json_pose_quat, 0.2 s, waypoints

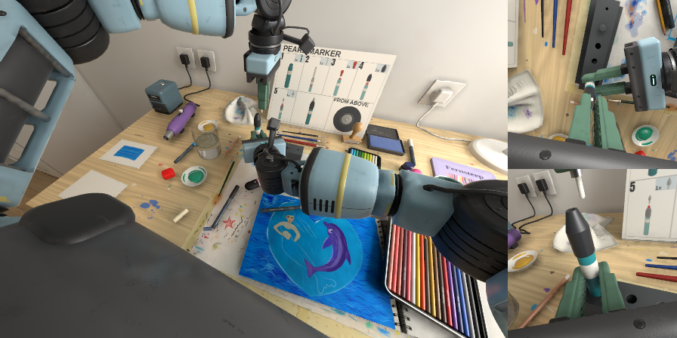R 613 211 61, 79 55 -25, 58 -82 2, 16. L 615 196 172, 1 -1 -100, -99 -11 -1, 6. Base. Head 26 51. Camera 225 34 409, 57 28 -77, 44 -90 0
{"right": {"position": [0.613, 0.211, 0.061], "rotation": [0.177, -0.752, -0.247, -0.585], "gripper": 0.016}, "left": {"position": [0.615, 0.196, 0.172], "rotation": [0.001, 0.745, -0.667, 0.006], "gripper": 0.006}, "base": [0.000, 0.000, 0.000], "head": [0.455, 0.885]}

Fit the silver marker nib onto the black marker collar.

{"right": {"position": [0.613, 0.210, 0.061], "gripper": 0.000}, "left": {"position": [0.614, 0.205, 0.170], "rotation": [0.000, 0.745, -0.667, 0.004], "gripper": 0.000}, "head": [0.453, 0.884]}
